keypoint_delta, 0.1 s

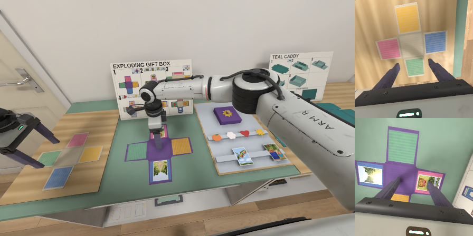R -90 494 357, 1 100 -2, -13 2 99, 94. L -531 456 256, 0 100 0, 14 0 -99, 100. Base. Head -10 45. Camera 509, 0 71 71, 100 0 0

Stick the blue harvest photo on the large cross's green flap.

R500497500500500500500500500 L500500500 B500500500
